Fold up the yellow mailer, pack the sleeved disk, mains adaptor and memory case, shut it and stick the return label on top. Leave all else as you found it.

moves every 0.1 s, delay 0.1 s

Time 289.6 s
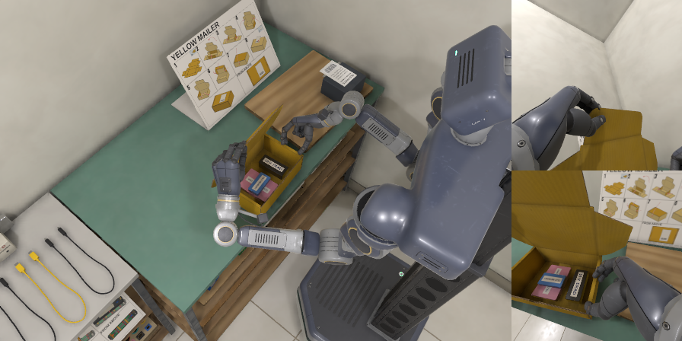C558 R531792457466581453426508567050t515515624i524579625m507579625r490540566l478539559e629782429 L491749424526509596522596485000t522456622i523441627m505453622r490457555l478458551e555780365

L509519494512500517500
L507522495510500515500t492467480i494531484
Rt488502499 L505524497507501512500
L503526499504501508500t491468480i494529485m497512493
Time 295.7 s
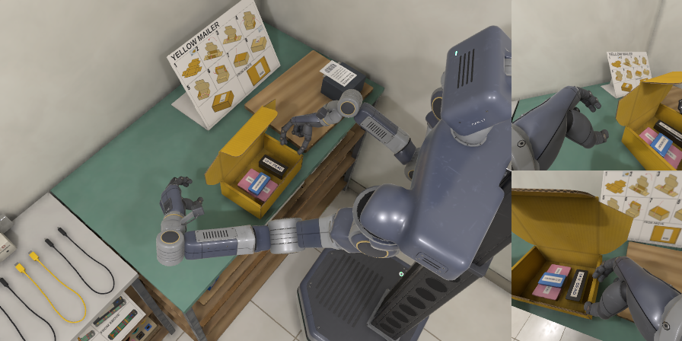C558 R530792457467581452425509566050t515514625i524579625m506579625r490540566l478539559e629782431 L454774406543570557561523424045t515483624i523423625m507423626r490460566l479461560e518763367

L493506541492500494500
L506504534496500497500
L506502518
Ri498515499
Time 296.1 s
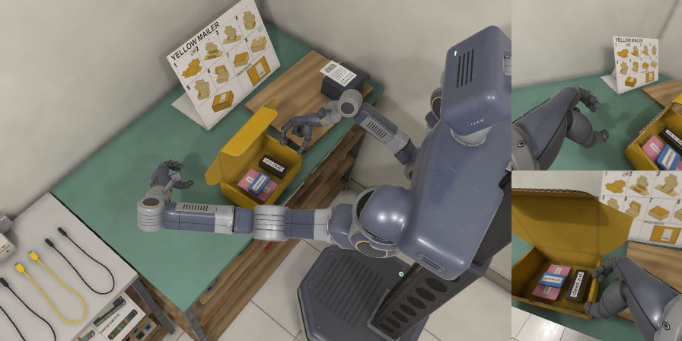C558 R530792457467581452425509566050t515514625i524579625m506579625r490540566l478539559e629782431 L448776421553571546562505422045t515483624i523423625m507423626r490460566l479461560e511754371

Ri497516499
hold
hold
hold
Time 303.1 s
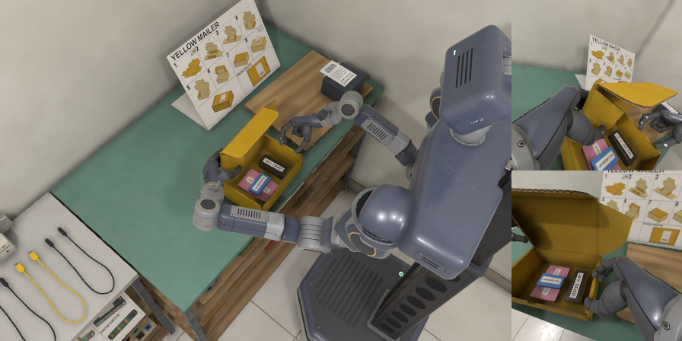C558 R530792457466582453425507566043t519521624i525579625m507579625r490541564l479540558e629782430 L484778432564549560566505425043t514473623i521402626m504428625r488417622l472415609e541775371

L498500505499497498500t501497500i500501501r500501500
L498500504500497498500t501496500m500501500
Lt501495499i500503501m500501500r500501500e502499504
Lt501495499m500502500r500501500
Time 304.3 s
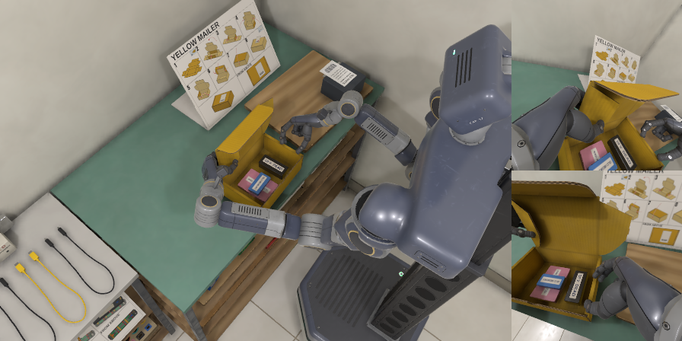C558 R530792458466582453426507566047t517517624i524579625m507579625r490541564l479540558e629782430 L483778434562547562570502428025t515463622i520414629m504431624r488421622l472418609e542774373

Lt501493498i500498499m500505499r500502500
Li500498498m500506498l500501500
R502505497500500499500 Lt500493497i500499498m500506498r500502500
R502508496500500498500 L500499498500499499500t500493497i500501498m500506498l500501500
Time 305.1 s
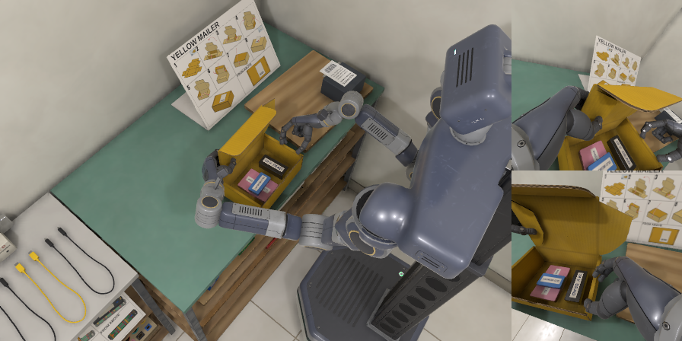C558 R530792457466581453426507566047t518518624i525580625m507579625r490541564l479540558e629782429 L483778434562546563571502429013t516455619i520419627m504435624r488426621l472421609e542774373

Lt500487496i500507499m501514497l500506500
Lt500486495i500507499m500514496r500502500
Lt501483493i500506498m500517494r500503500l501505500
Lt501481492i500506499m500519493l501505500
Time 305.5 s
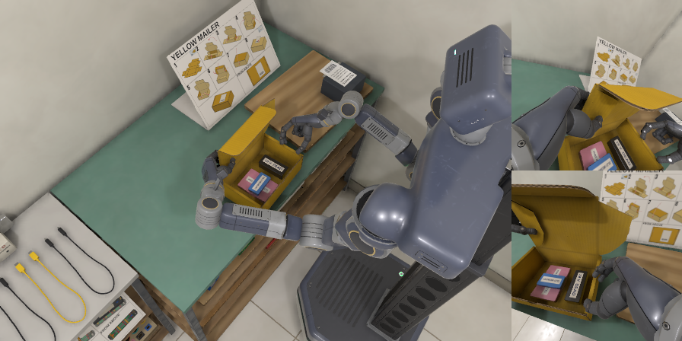C558 R530792458466581453426507566047t518518624i525580625m507579625r490541564l479540558e629782429 L482778434562546564571502430008t516454620i520427625m505436626r488429621l472427609e543774372

Lt501481491i500505499m501520492r500503500
Lt501480490i500504499m501522491r500503500l500503500
Lt501477489i500505499m501524490r500503500l500503500
Lt502476488i500505499m501525490r500503500
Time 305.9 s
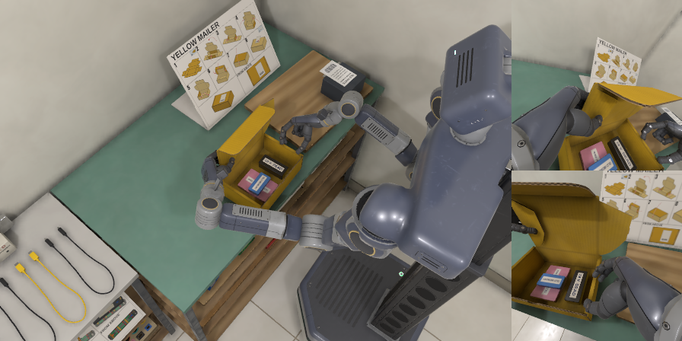C558 R530792458466581453426507566047t518518624i525580625m507579625r490541564l479540558e629782429 L482778434561546564571503430004t516452621i520432624m504436627r488432621l473432609e542774372

Lt503475486i500507498m504526488r500503500l500502500
Lt503473485i500508498m503528487r500503499l500502500
Lt500471484i500508498r500503499l500502500
L502500502t500477488i500506498m500518492r500502500l500501500
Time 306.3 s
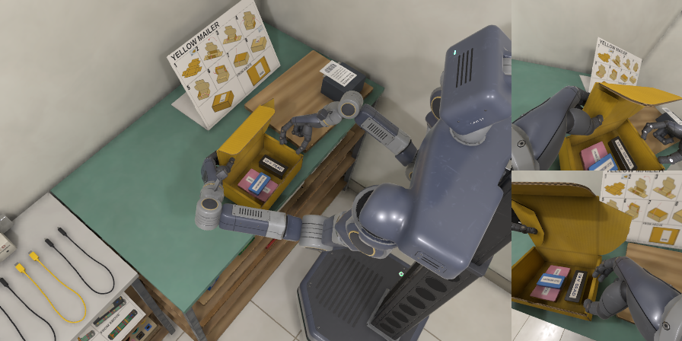C558 R530792458466581453426507566047t518517624i525580625m507579625r490541564l479540558e629782429 L482778434561546564572503430003t517452622i520433624m505436628r488437620l473435609e542775372

L501500503499500498500t500492496i500502499m500508497r500500501l500499500
L500501504t501501500i500499500m501499500r500498500l500498500
L500501504499501498500t500502500i500498501m501498500r500496500l500496500
L500500503t500503500i500496501m501496500r500495500l500496500
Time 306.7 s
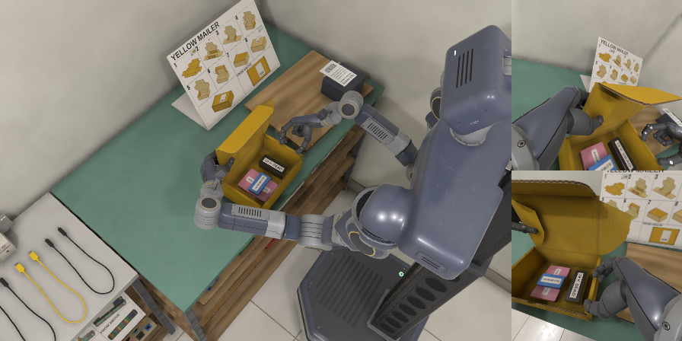C558 R530792458466581453426507566047t518518624i525580625m507579625r490541564l479540558e629782429 L481778434562545564572501430006t517455623i520432624m505435628r488436621l472434609e542774373

Lt500503499i500495500m500496499r500495500l500495500
Lt499522500i500487500m499490498r500488501l500489500
L500500499499501501500t498535500i500479501m499485498r500482501l500482500
L501500498t498546498i501473501m499480498r500480502l500482499
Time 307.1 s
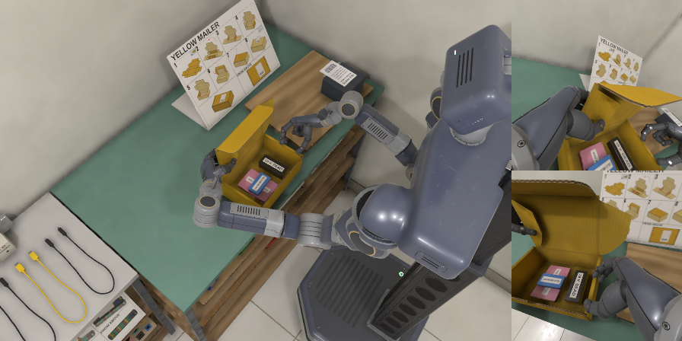C558 R530792458466581453426507566047t518518624i525580625m507579625r490541564l479540558e629782429 L481778435563545563571500430029t517469623i520421625m505427627r488425621l472424609e541774373

L502499498499502501500t499541495i501483501m499484499r500482500l501487498
L502499497499502502500t500528494i501493499r500491499l501496499
L501499496499502502500t500500501i500502500r500498499l500498500
L501500496499502501500t500487504i500504499r500502500l500499500
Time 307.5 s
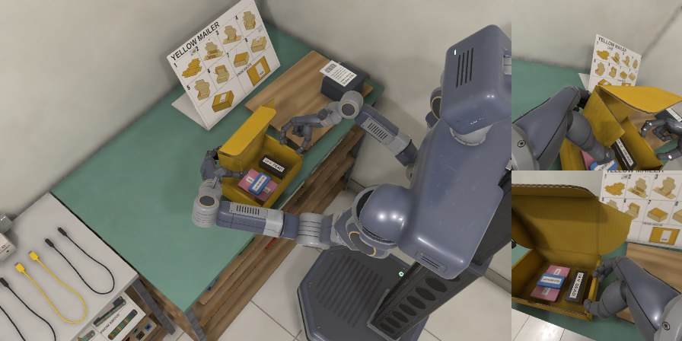C558 R530792458466581453426507566047t518518624i525580625m507579625r490541564l479540558e629782429 L482778433563548561569501428096t515516619i521401626m504408625r488406622l473409608e541774373

L500500496499502500500t501484505i500505500l500498500
L499500496499502500500t499486503i500505500
L498499496499502500500t499489501i500504500l500499500
L498499495499503500500t499492500
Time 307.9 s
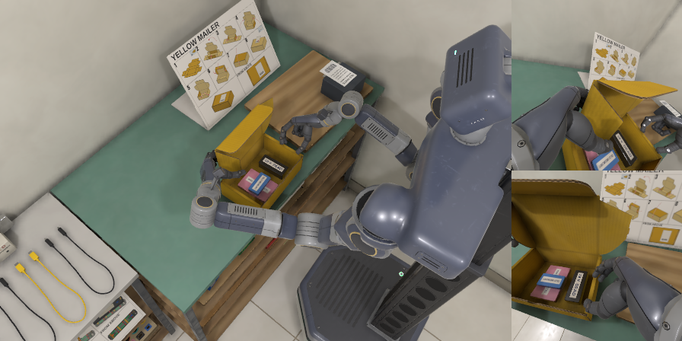C558 R530792458466581453426507566047t518518624i525580625m507579625r490541564l479540558e629782429 L482778432565549558567500426078t516500624i521407626m504408625r488408622l473408608e539773373

L498500495t499494500
L498500495499502501500
L497499496499503501500t499497500
L496499496t499499500
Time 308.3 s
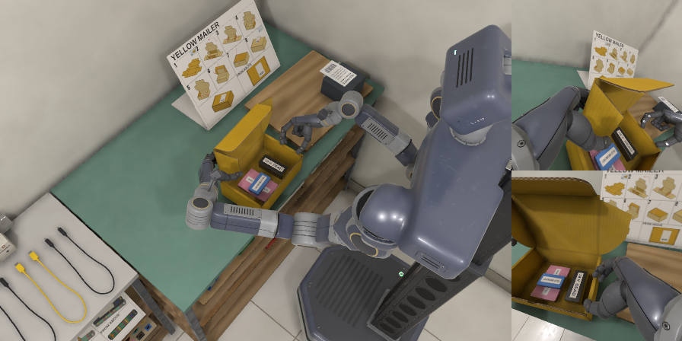C558 R530792458466581453426507566047t518518624i525580625m507579625r490541564l479540558e629782429 L481778429567550555564499423071t515495624i521409625m504408625r488408622l473406608e537772373

L496499496499502500500t500500501
L496500496t500503500
L495500496t501504500
L496500496499500501500
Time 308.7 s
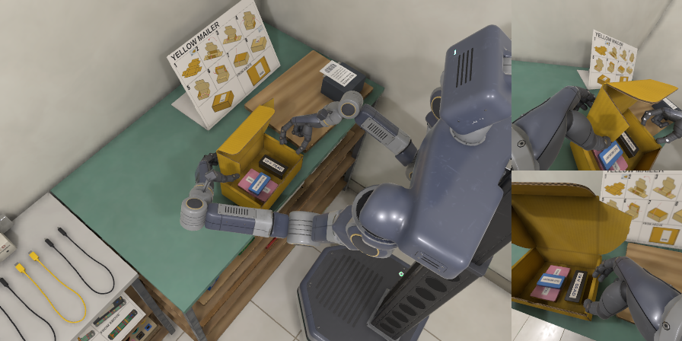C558 R530792458466581453426507566047t518517624i525580625m507579625r490541564l479540558e629782429 L479778428568551553562498422072t514496625i521408625m504408625r488408622l473406607e534771373

L496499496
L496499496
L496500496499500501500
L496500496
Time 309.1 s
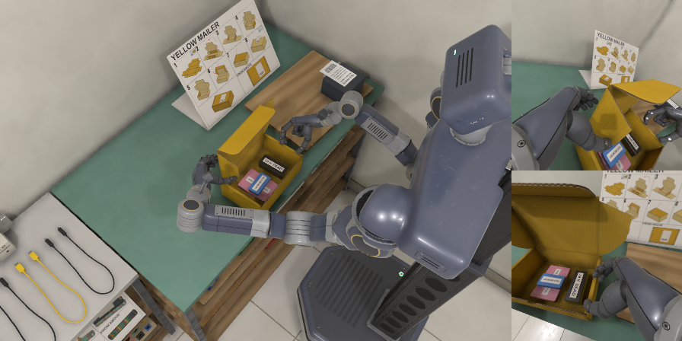C558 R530792458466581453426507566047t518517624i525580625m507579625r490541564l479540558e629782429 L477778426567552552562498422075t515498624i521408625m504408625r488408622l473406607e532770373

L496499496499500501500
L495499495
L492498488500500501500
L488497480
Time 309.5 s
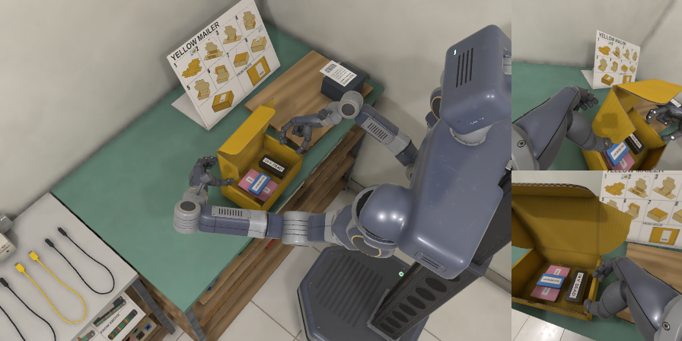C558 R530792458466581453426507566047t518517624i525580625m507579625r490541564l479540558e629782429 L474778424567554552562498422075t515498624i521408625m504408625r488408622l473406607e530769373

L487496477
L486496477
L487496478
L488496480
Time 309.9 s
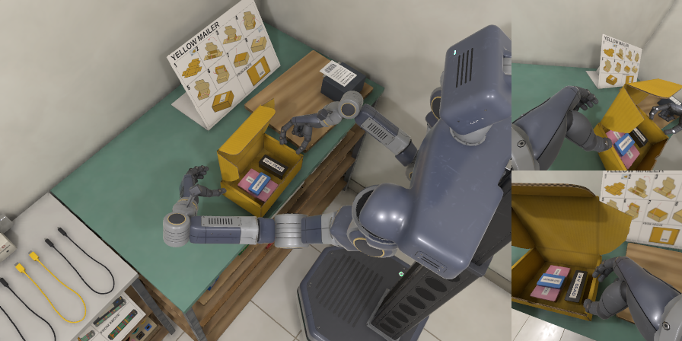C558 R530792458466581453426507566047t518517624i525580625m507579625r490541564l479540558e629782429 L468776414566554552562499422075t515498624i521408625m504408625r488408622l473406607e524767370

L493498487
hold
L500500500
hold
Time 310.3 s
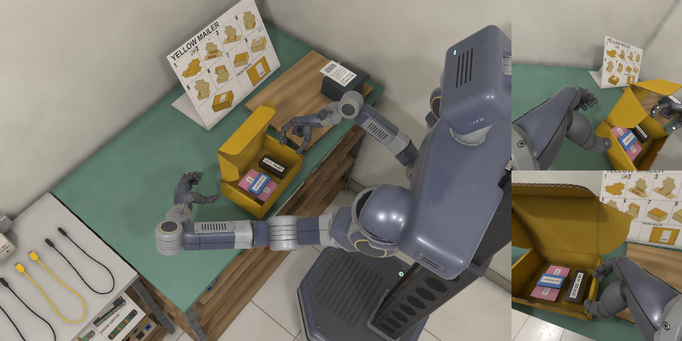C558 R530792458466581453426507566047t518517624i525580625m507579625r490541564l479540558e629782429 L465775409566554552562499422075t515498624i521408625m504408625r488408622l473406607e521765368

L503500498499499501500t500496500i500504500m500504500r500503500l500508502
L514503489493494504500t500488500i500512500m500512500r500511500l500509502
L526507479487488507500t500492500i500506500m500508500r500507500l500506501
L533508475485485509500t500491500i500504500m500502500r500506500l500503500
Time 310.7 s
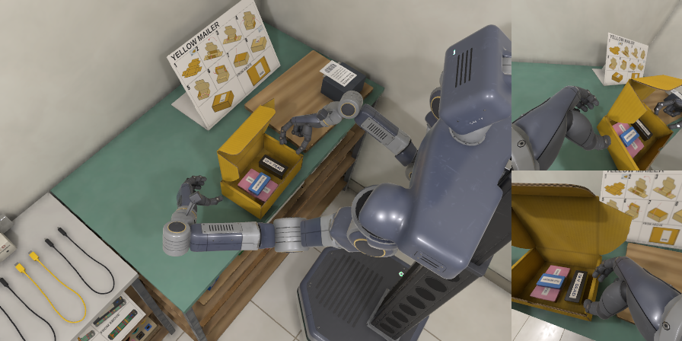C558 R530792458466581453426507566047t518517624i525579625m507579625r490541564l479540558e629782429 L469777406561560552567496426060t515491625i521416626m504416625r488415622l473414609e524768368

L534509475484484510500t500501500i500501500m500502500r500501500l500501500
L533511484486487509500t500495500i500503500r500504500l500503500
L532514496489490506500t501480497i500512499m500508499
L529518510493494504500t500498500i500502500m500501500
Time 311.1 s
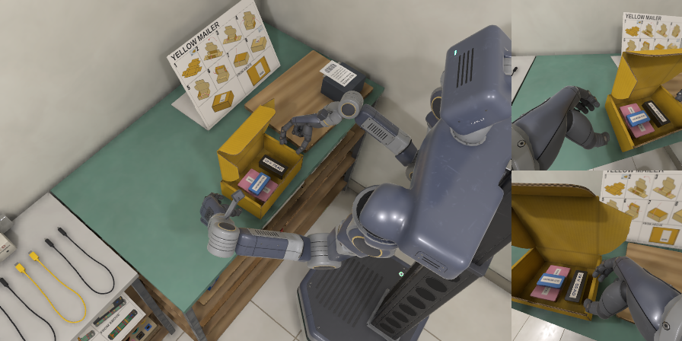C558 R530792457466581453426507566047t518518624i525580625m507579625r490541564l479540558e629782429 L483782397540579547583492444052t515486625i521419625m504419625r488419622l473417609e546779361

R502507497 L527520521497497502500i500499500m500501500
R505496502500499498500 L522518524
R511482510501499499500 L516513521500500500500
R518476523t499498500i500499500r500500502l500500501 L510508513
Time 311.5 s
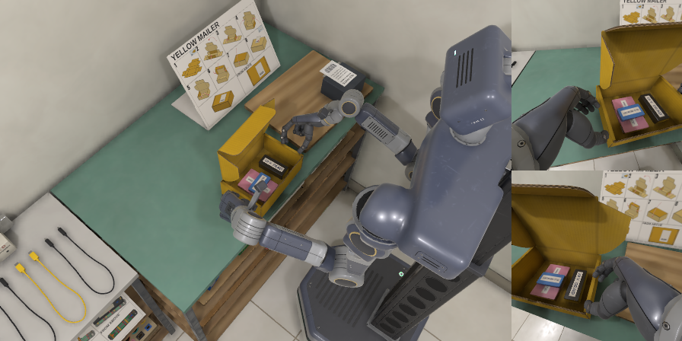C558 R532791458467582453425508566048t516516624i524580625m507579625r490541564l479540558e629783430 L493790405536582545585491449049t515485625i521421625m504421625r488420622l473418609e562782351

R525481534 L506506505
R523487538500499501500 L503506501
R516490538499498501500l500499501 L502508500
R500493536498495501500 L502509501
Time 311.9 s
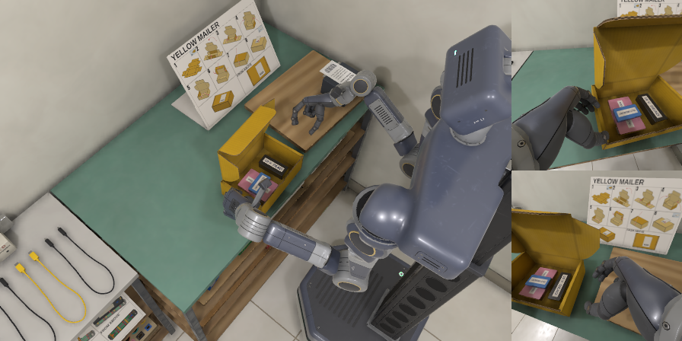C558 R541783473466582453425506565049t515515624i524579625m507579625r490541566l479540559e626782435 L494792408534582546586493449049t515485625i521421625m504421625r488420622l473418609e565782348

R484494535497493502500
R471495533496491503500
R463496531496490504500 Lt499500500
R459497530496490504500 Li499498501
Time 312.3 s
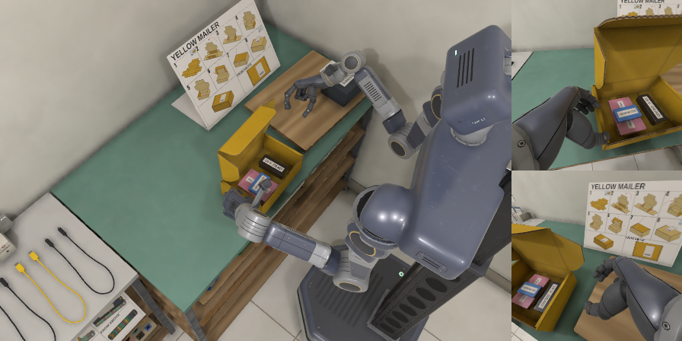C558 R532781488470578445417507555050t515515624i524579625m507579625r490541566l478539560e620779453 L494792408534582547586493449050t516487625i522422625m504421625r488420622l473418609e565782348

R458497530496490504500 Lt498499500
R459497528496491505500
R459498524497491504500 Li499496501
R462499508498493503500 Lt498498499
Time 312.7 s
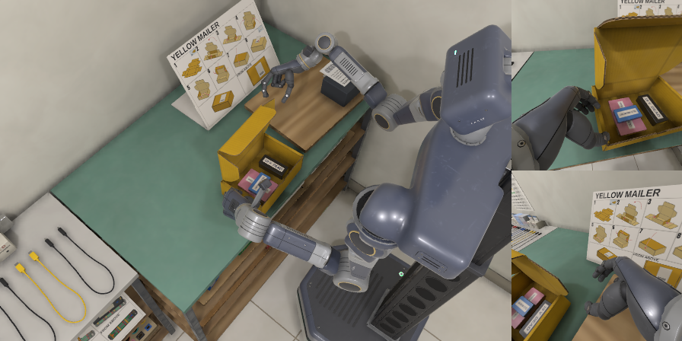C558 R515779500475572435409505541050t515515624i524579625m507579625r490541566l478539560e607768471 L494792408534582547586494449050t516487625i521423625m504421625r488420622l473418609e565782348

R466499489499496502500 Li499496501
R478500485 Lt498497500i499495501
R491500493e499499500
Li499494500
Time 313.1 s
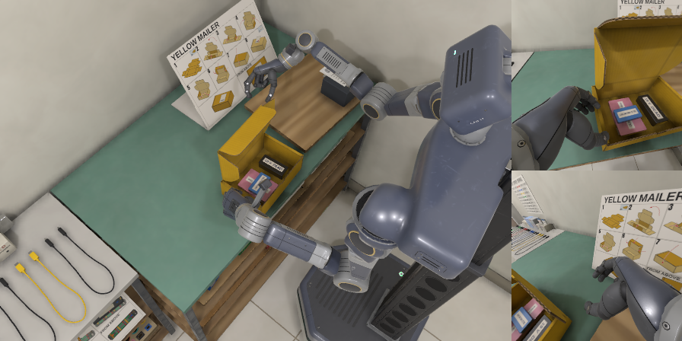C558 R503778498477570433407504536050t515515624i524579625m507579625r490541566l478539560e597760476 L494792408533582547586494449049t515486624i521422625m504421625r488420622l473418609e565782348

hold
hold
Li499495501
Lt498500500
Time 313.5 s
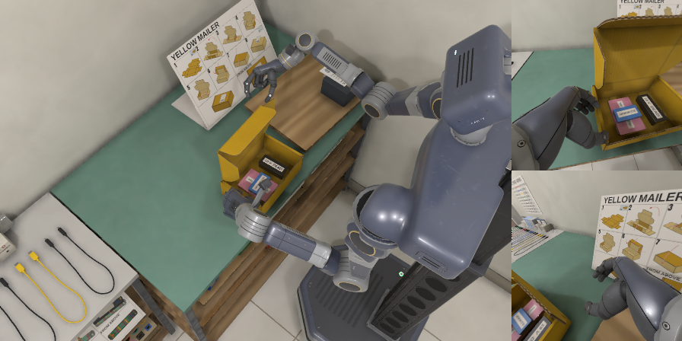C558 R503778498477571433407503536050t515515624i524579625m507579625r490541566l478539560e598760476 L494792408534582547586493449049t515485624i521422625m504421625r488420622l473418609e565782348

R499501499 Li499494501
L503509500
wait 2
Rt500499500i500501500 Lt498501499
Rt500495501i499506502m500503501r500499502 Li499493500
Rt500486501i499516501m499512501r499499521l501498510 Lt498501500
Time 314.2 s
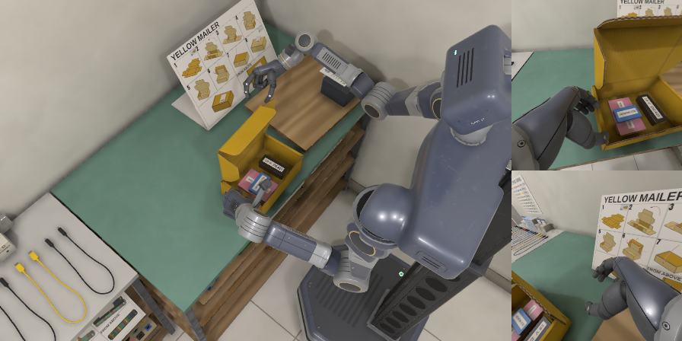C558 R502779498477571433407503536050t515514624i524580625m507579625r490541566l478539560e598760476 L494792408534582547586494449049t515485624i521422625m504421625r488420622l473418609e565782348

Rt500479500i498518500m498520501r496520547l500505533
Rt500479498i498516498m498522499r496554551l496534547 Li499493501
Ri498511498m498515499r498559531l490562532 Li499493501
Ri499507498m499508499r500545507l493553510
